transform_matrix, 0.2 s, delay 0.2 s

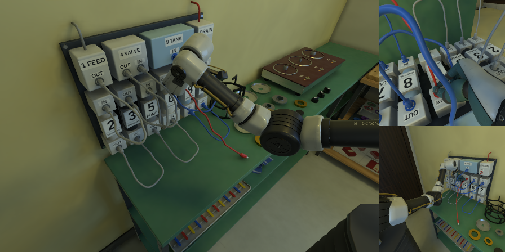R 630 -474 1087, 31 -84 -44, 36 54 -76, 0, tips 22 39 124, 17 55 127, 6 43 69, -10 41 63, -21 40 57. Base. Camera 436 169 1481, 17 -72 -67, -97 -24 1
matrix: -0.880 0.360 0.310 0.630 -0.077 0.535 -0.841 -0.474 -0.468 -0.764 -0.443 1.087; gripper: 0.000; thumb: 0.022 0.039 0.124; index: 0.017 0.055 0.127; middle: 0.006 0.043 0.069; ring: -0.010 0.041 0.063; little: -0.021 0.040 0.057
base: 0.000 0.000 0.000

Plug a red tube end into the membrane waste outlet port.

matrix: -0.871 0.376 0.316 0.626 -0.080 0.525 -0.847 -0.476 -0.484 -0.763 -0.427 1.084; gripper: 0.012; thumb: 0.014 0.027 0.124; index: 0.015 0.066 0.125; middle: 0.006 0.044 0.074; ring: -0.010 0.040 0.065; little: -0.021 0.040 0.058
base: 0.001 0.000 0.000
